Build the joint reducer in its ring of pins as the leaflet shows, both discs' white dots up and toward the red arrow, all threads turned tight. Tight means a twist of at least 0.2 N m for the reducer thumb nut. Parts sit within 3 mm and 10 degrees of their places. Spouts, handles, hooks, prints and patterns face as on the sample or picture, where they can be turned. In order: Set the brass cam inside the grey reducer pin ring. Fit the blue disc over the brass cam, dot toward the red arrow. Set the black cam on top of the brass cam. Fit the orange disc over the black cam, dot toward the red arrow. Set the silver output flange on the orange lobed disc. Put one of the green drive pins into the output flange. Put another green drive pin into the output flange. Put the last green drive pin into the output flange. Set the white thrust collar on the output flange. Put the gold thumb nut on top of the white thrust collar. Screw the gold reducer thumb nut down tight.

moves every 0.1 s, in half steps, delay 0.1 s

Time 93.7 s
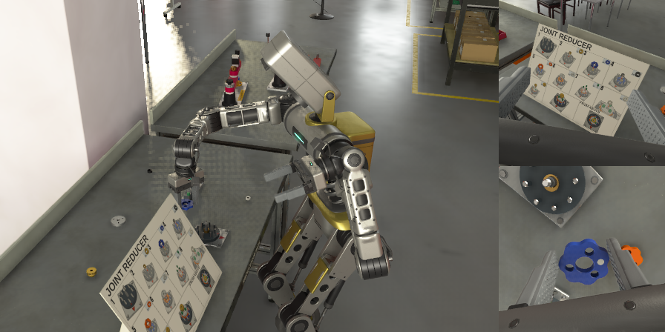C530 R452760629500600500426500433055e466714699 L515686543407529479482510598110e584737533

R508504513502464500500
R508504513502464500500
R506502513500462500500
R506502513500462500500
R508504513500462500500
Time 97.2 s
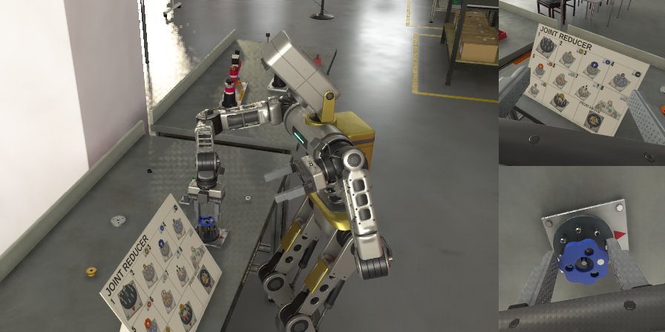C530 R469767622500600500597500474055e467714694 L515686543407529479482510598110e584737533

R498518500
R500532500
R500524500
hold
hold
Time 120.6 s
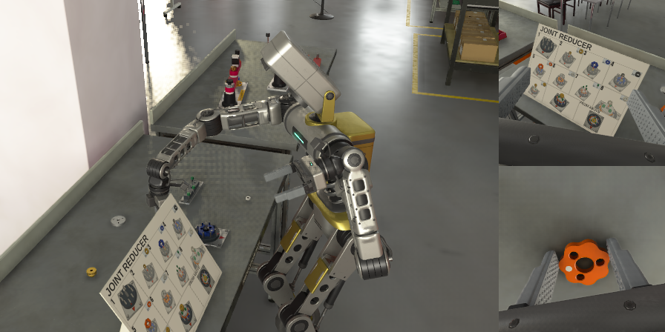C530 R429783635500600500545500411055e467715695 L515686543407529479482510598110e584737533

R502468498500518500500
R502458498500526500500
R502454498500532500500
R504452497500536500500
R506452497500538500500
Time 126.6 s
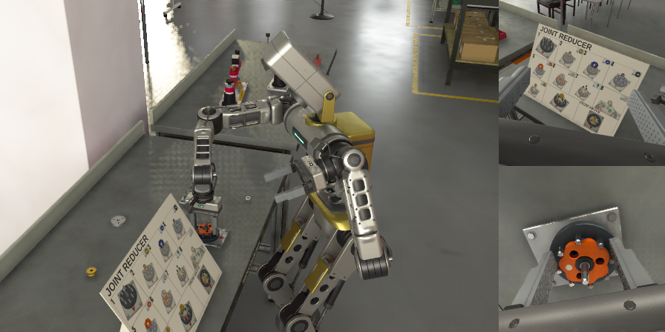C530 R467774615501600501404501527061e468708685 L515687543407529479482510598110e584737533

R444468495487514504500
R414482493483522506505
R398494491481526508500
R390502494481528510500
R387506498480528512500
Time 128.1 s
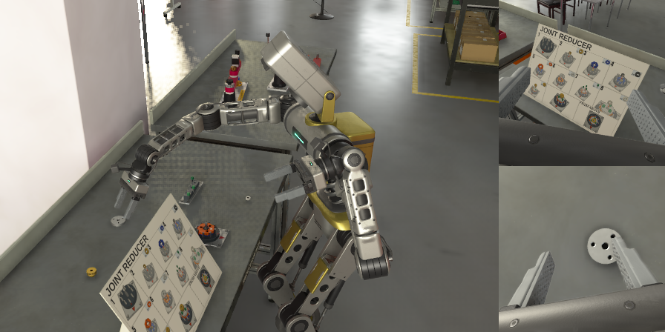C530 R394770633457586471444500583066e466711701 L515686543407529479482510598110e584737533

R475512519
R491508509500504502500
hold
hold
hold
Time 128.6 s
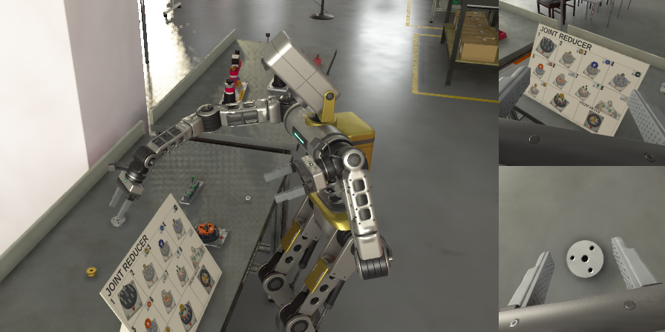C530 R389772637452583472449500586066e466713702 L515686543407529479482510598110e584737533

R500510498
R500522498
R500530498
R500532500
R500530500
R500522500
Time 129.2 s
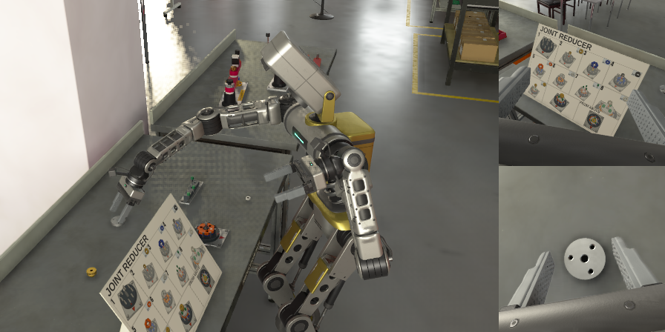C530 R389778636452583472449500586066e467716701 L515686543407529479482510598110e584737533

hold
R500504500
hold
R500500500
R500498500498500502477
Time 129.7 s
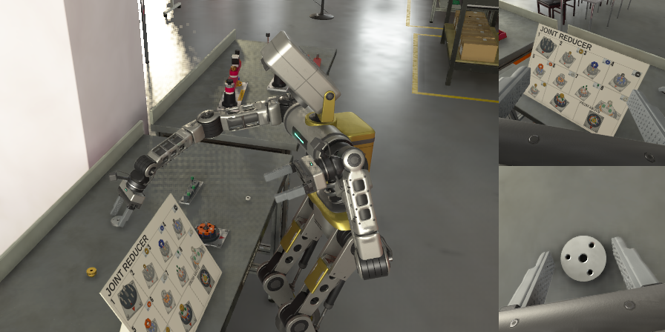C530 R389781636452583472449500586066e467718700 L515686543407529479482510598110e584737533

hold
R500500500500500500500
hold
R502498500
R506482499
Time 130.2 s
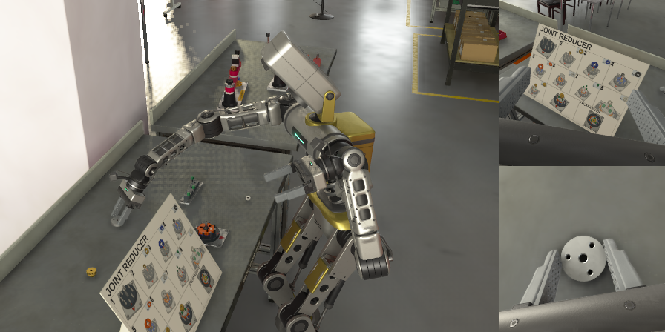C530 R389781636452583471449500586049e467718700 L515686543407529479482510598110e584737533

R514462498
R540452489
R566452484
R585458478
R596468476
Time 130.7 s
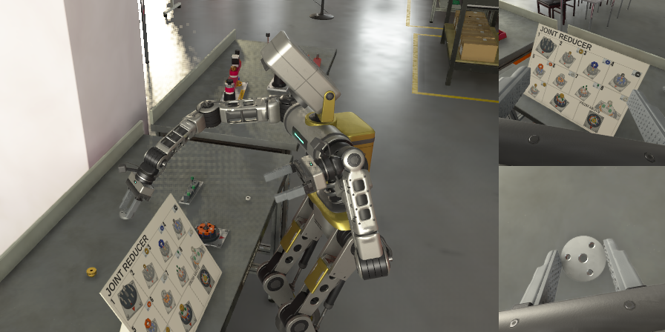C530 R400771634451583471449500586049e466712707 L515686543407529479482510598110e584737533

R602476474500502498500
R602480474
R602484474e500486502
R602488473e499486494
R604490473e498492484
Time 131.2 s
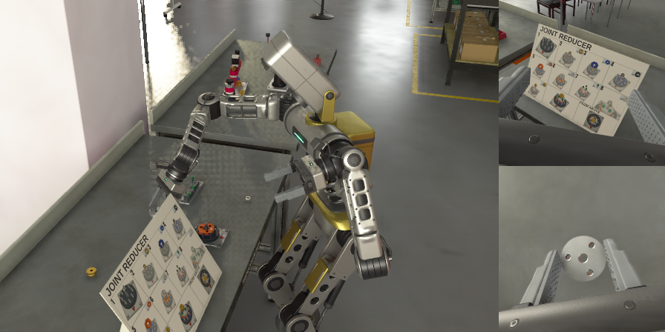C530 R427764627451583472450500586049e466707713 L515686543407529480482510598110e584737533

R604492475e497492477
R602488474
R602492474
R596494474
R585500478500500498500
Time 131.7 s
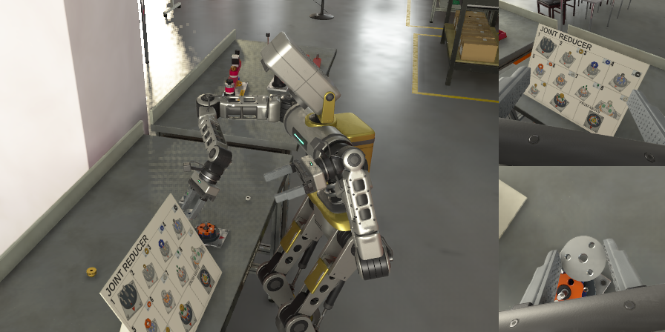C530 R455762620451583472450500586049e465705706 L515686543407529479482510598110e584737532

R560508485
R533516492
R515512496
hold
hold
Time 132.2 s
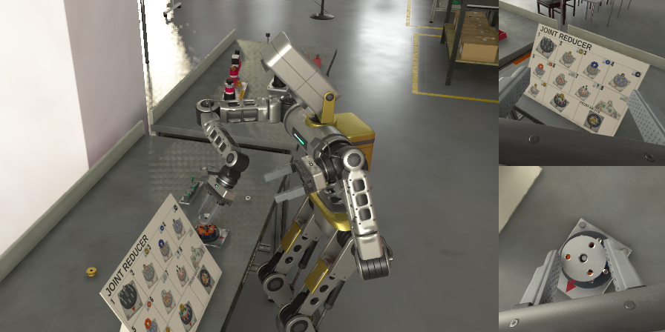C530 R467764617452583472450500587049e466707699 L515686543407529479482510598110e584737532

hold
R498502500
R498506500
R498508500
R500508500
R500510500
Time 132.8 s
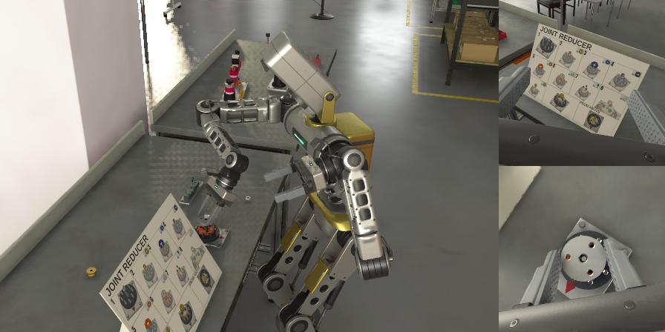C530 R466765617452583472450500586049e466708699 L515686543407529479482510598110e584737532

R500510500
R500510500
R500510500
R500512500
R500512500
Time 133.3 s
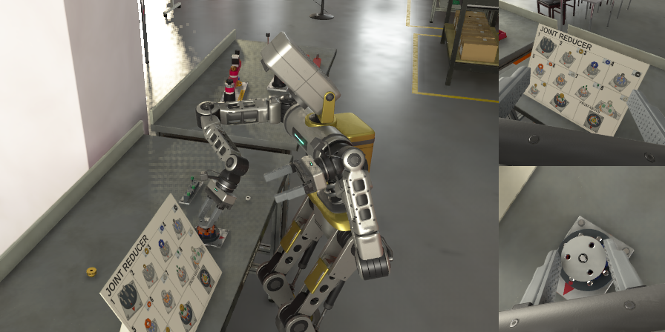C530 R466768617452583472450500586049e466709699 L515686543407529479482510598110e584737532

R500510500
R500510500
R500510500
R500510500
R500508500
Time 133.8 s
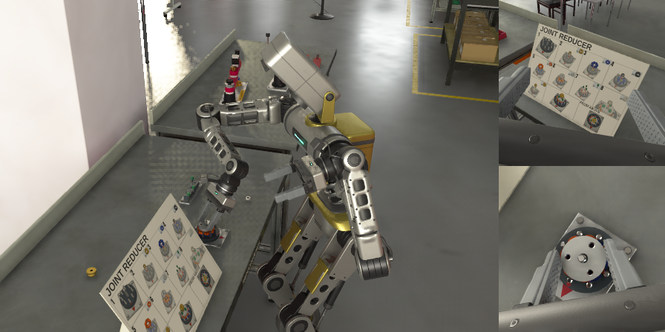C530 R466771617452583472450500586049e466711698 L515686543407529479482510598110e584737532

hold
R500504500500502500500
Re500494496
hold
hold
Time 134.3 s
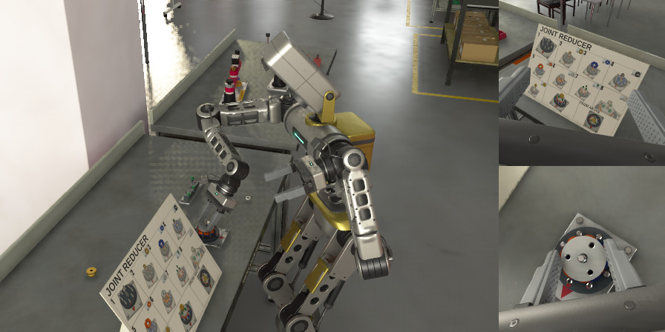C530 R466771617451583472451500587049e466711698 L515686543407529479482510598110e584737533

hold
R500500500
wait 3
R500500500500500500510
R500500500500500500506
hold
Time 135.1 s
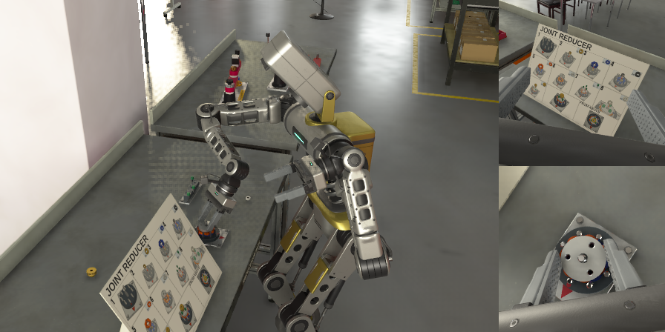C530 R466771617451583472450500587059e466711698 L515686543407529479482510598110e584737533

hold
R500494500
R500478502500502500500
R494462513500506498500
R485452538500512496500
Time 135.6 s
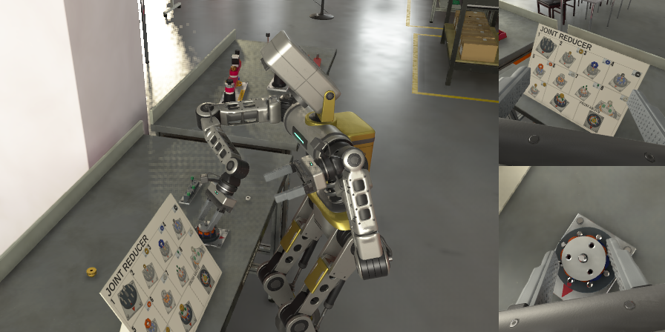C530 R467769617451583473451500587055e466710698 L515686543407529479482510598110e584737533

R476454565502516496472
R469468585502518496500
R466484596503520494500e505482587
R463492598503520494500e515484591
R463498598503520494500e519494589
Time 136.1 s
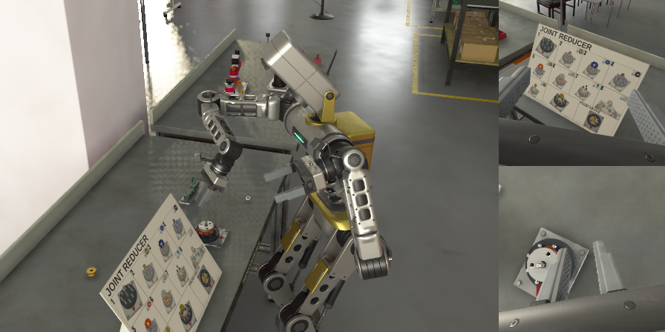C530 R460760636451585481464500593027e466704715 L515686543407529480482510598110e584737533

R463504598503520494500e527496588
R466508596503520494500
R469514589503520494500
R475518573501516494500
R482522550500512496500
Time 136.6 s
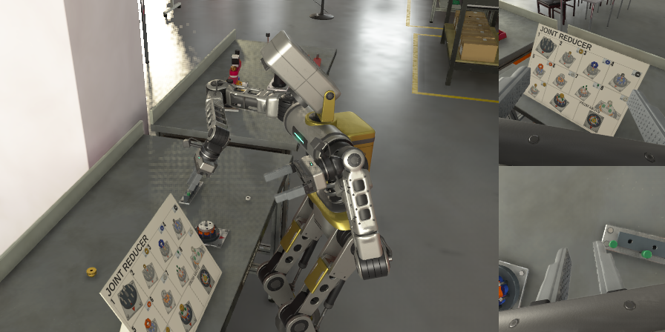C530 R450761662453588491482500598027e474703738 L515686543407529479482510598110e584737533

R491520527502508498500
R497512510
hold
hold
R498512500
